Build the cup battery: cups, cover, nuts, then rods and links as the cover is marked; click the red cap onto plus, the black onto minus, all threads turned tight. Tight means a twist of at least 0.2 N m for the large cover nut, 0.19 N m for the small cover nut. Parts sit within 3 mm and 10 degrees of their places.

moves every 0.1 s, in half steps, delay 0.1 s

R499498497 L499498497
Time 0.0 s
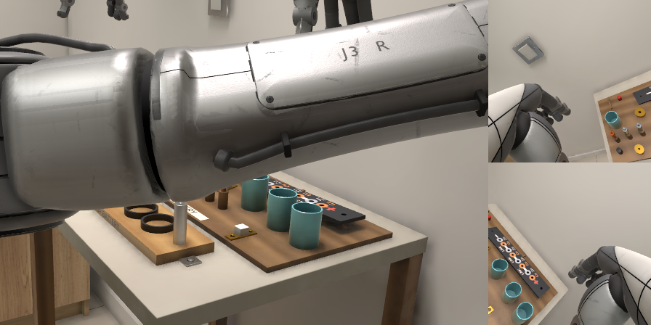C517 R529517418500600500560500580104t509490633i525612635m507613635r489613631e560502333 L438511505500600500440500420104t509510633i525388635m506387635r489387631e343501489

B500503498
B501512493
B501524487
B502536480
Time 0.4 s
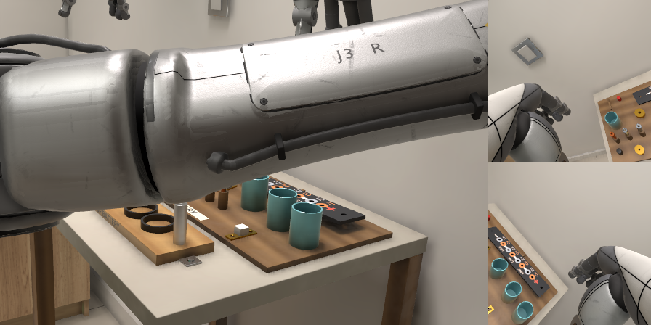C517 R528518417499600500561500579104t509490633i525612635m507613635r489613631e556502333 L438510506499600500439500421104t509510633i525388635m506387635r489387631e342501493

B503547474
L492500503 B505556469
B505562465
B506567463
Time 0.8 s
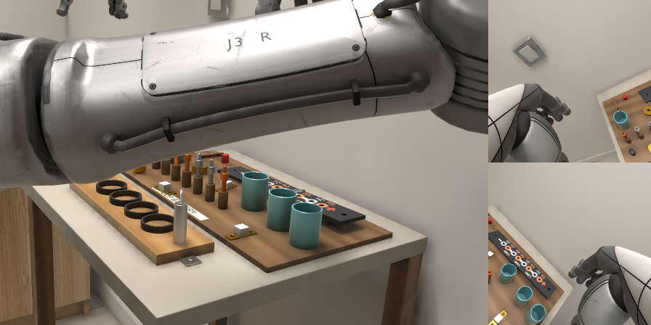C517 R516517422500600500567500574104t509490633i525612635m507613635r489613631e538502335 L434511519500600500433500426104t509510633i525388635m506387635r489387631e338501513

B506570461
B506569461
B505567462
B505563465
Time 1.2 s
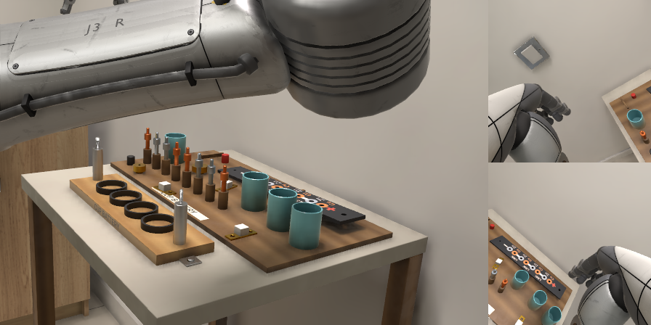C517 R502517429500600500575500566104t509490633i525612635m507613635r489613631e515502339 L432511534500600500425500434104t509510633i525388635m506387635r489387631e336501538

B504556469
B504547474
B503537479
B502525486
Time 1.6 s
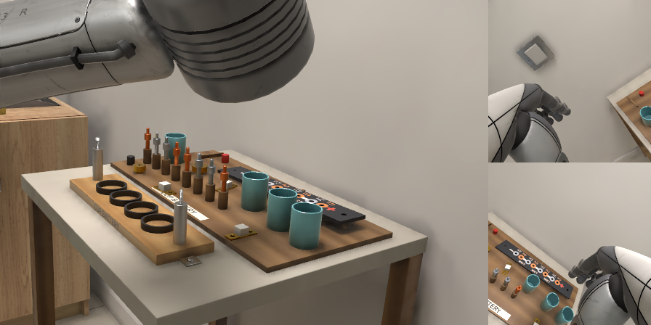C517 R493517435500600500580500560104t509490633i525612635m507613635r489613631e499502344 L431511545500600500420500440104t509510633i525388635m506387635r489387631e336501557

B500512493
hold
hold
hold
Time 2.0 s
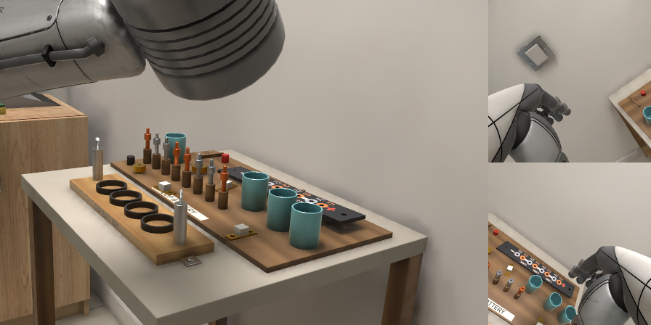C517 R492517435500600500581500559104t509490633i525612635m507613635r489613631e497502345 L431510546500600500419500441104t509510633i525388635m506387635r489387631e336501559

hold
hold
hold
hold
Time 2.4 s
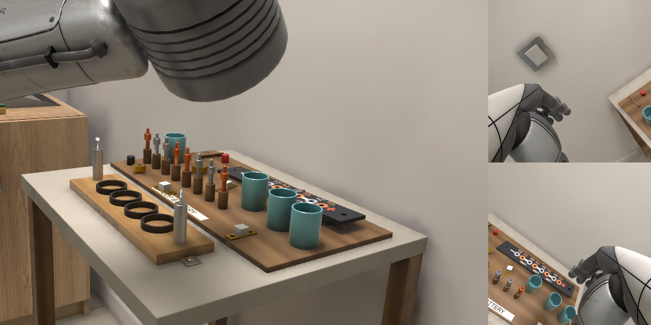C517 R492517435500600500581500559104t509490633i525612635m507613635r489613631e497502345 L431511546500600500419500441104t509510633i525388635m506387635r489387631e336501559

hold
hold
Rr500496501
Rr499475498
Ri501500500r499439478
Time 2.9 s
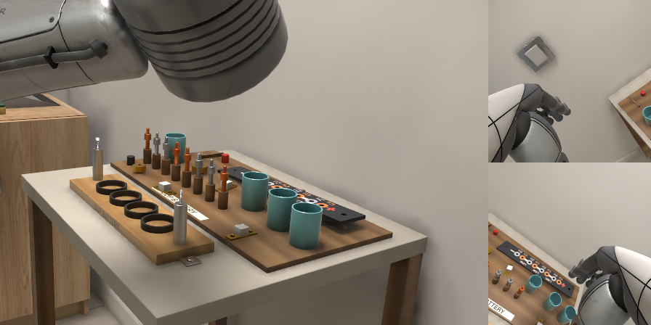C517 R492517435500600500581500559104t509490633i525612635m507613635r489609632e497502345 L431511546500600500419500441104t509510633i525388635m506387635r489387631e336501559

Rr501439450
Rr502466446
Rr502492466
Rr500500489
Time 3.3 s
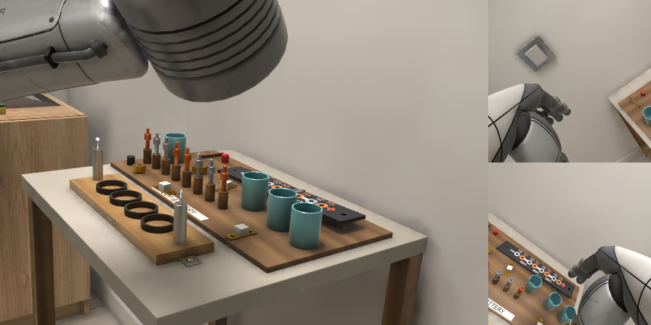C517 R492517435500600500581500559104t509490633i526612635m507613635r489544578e497502345 L431511546500600500419500441104t509510633i525388635m506387635r489387631e336501559

Rr500500496
R504502500t501504501i500497501m500498500 L493498501
R520516505t501508501i500494501m500494500r500500499 L475498510
R541532511t502510500i500491500m500491500 L453498519
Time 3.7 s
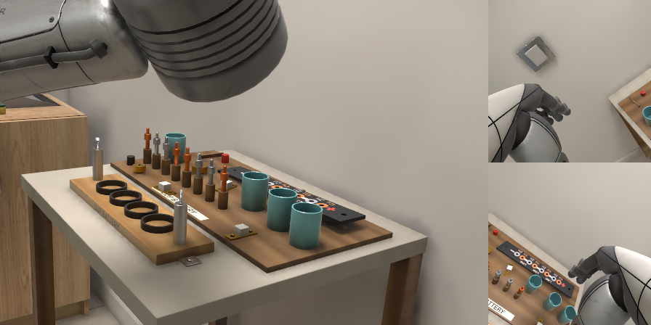C517 R493518435500600500581500559102t509493634i526610636m507611635r489544571e497503345 L431511546500600500419500441104t509510633i525388635m506387635r489387631e334501559

R563550517t502510500i500490499m500490500 L432498530
R575564520t502509500i500491499m500490500 L425498531
R577576519t502510500i500491500m500490500 L435498529
R575584520501502498500t502510500i500491500m500489500 L456498519
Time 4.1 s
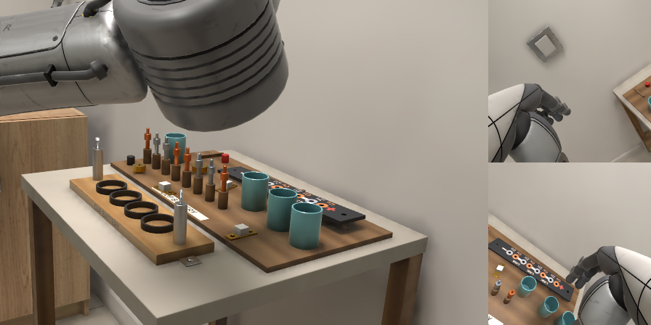C517 R506529439499600499581501559076t511506634i526597635m506598635r489543571e498511344 L417511552500600500419500441104t509510633i525388635m506387635r489387631e318501557

R569592518t501504500i500494500m500494500 L478498509
R561596516t501503500i500495500m500495500
R548600510i500499500m500499500
R534594508t501513499i499494500m500494499r500500498
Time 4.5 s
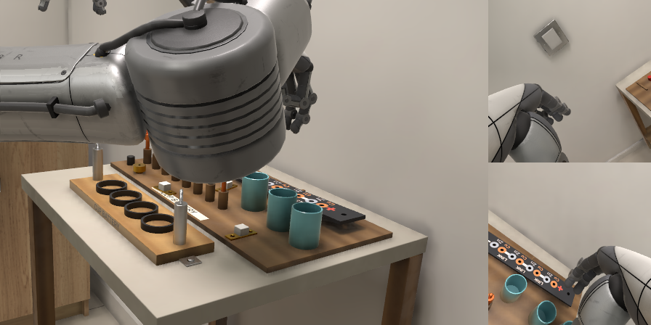C517 R520548443499600499581501558060t512513634i526589635m506589635r489543571e499520344 L414511554500600500419500441104t509510633i525388635m506387635r489387631e314500556

R518576504t500501500i500498500m500498500r501500500
R506552501t500498500r500500501
R500526500r500500501
hold
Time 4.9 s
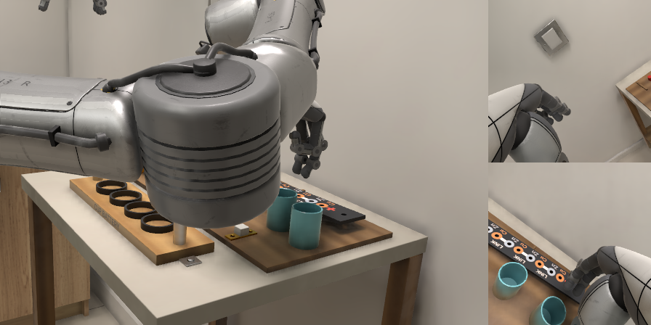C517 R523562444500600500581500558055t513516634i526586635m506587635r489543571e499526343 L414511554500600500419500441104t509510633i525388635m506387635r489387631e314500556

R498498499
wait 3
R497496496 L497498496
hold
L496496498
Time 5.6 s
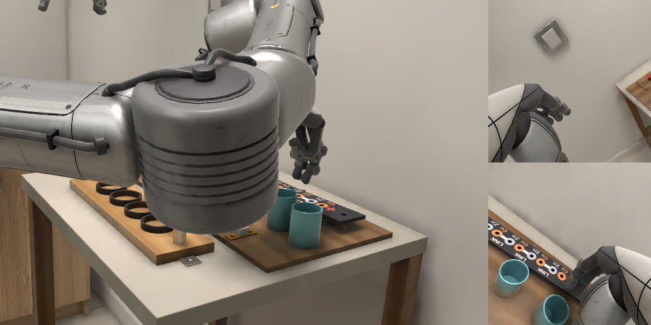C517 R523562444500600500581500558056t513515634i526586635m506587635r489543571e499526343 L414511554500600500419500441104t509510633i525388635m506387635r489387631e314500556

hold
hold
R501510507
R503522512
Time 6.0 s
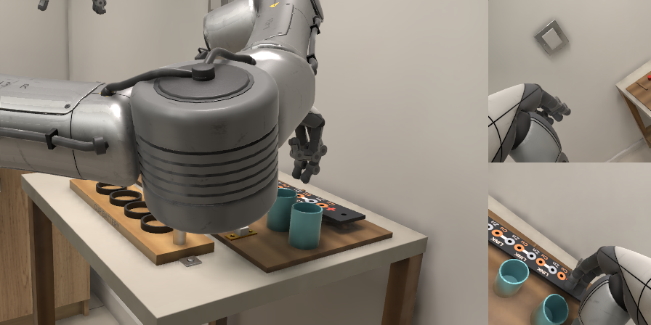C517 R523562444500600500581500558056t513515634i526586635m506587635r489543571e499526343 L413510554500600500419500441104t509510633i525388635m506387635r489387631e314500556

R502530510
R501530503
R498530499 L497498496
R497528496
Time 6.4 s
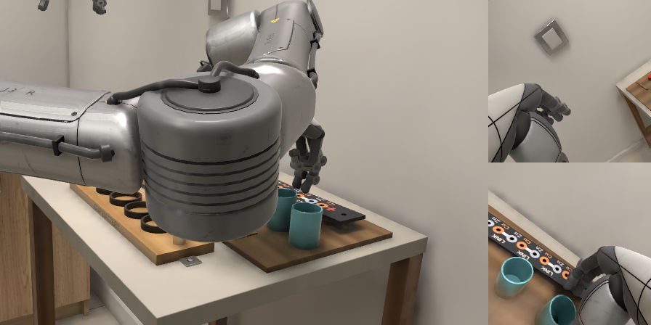C517 R524569446500600500581500558056t513515634i526586635m506587635r489543571e500529344 L413510554500600500419500441104t509510633i525388635m506387635r489387631e314500556

R499516497
hold
R498500499
Rt500502500i500498500m500498500
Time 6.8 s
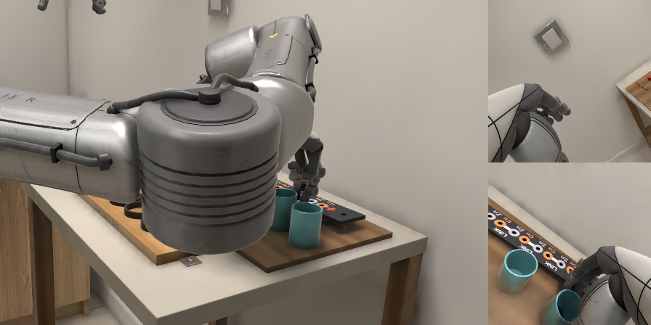C517 R524572446500600500581500558056t513515634i526586635m506587635r489543571e499530344 L413510554500600500419500441104t509510633i525388635m506387635r489387631e314500556

Rt501505500i500495500m500495500
hold
Rt501504500i500495500m500495500
Rt501504500i500495500m500495500
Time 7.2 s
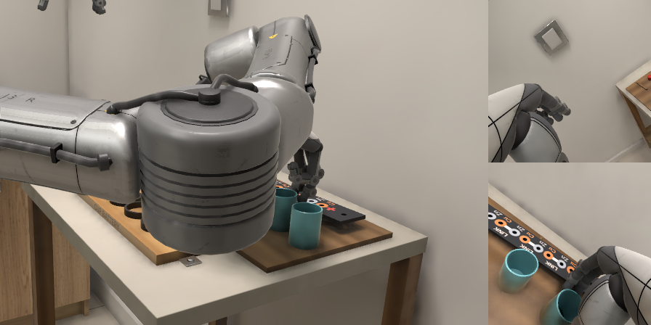C517 R524572446500600500581500558047t513519634i526582635m506582635r489543571e499530344 L413510554500600500419500441104t509510633i525388635m506387635r489387631e314500556

Ri500495500m500495500
Rt500503500i500495500m500495500
Rt500499500i500495500m500495500
Rt500501500i500499500m501500500
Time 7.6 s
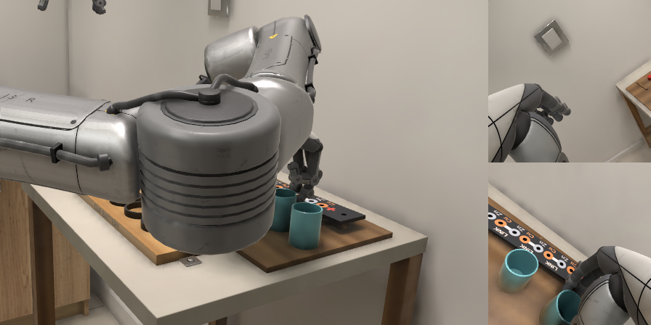C517 R524572446500600500581500558039t514521634i526576636m506577636r489543571e499530344 L413510554500600500419500441104t509510633i525388635m506387635r489387631e314500556

Rt501508499i500498499m500498499r500500499
Rt501516497i499496499m500496498r500500497
Rt501518496i499493498m500493497r500500497
Rt501516497i499492498m500492497r500500497
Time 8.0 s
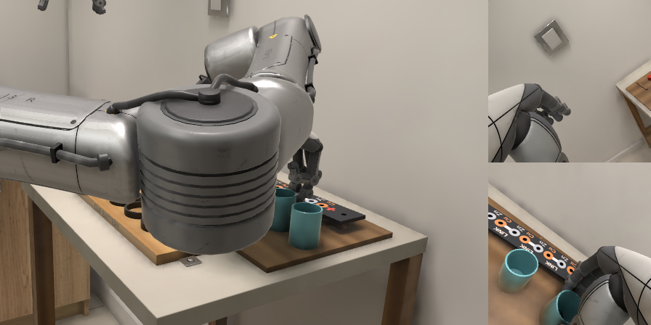C517 R524572446500600500581500558037t514523634i526576635m507576635r489544569e499530344 L413510554500600500419500441104t509510633i525388635m506387635r489387631e314500556

Rt501516497i499490498m500491497r500500497
Rt501516497r500500497
Rt501517497m500491498r500500497
Rt501517497i499492498r500501497
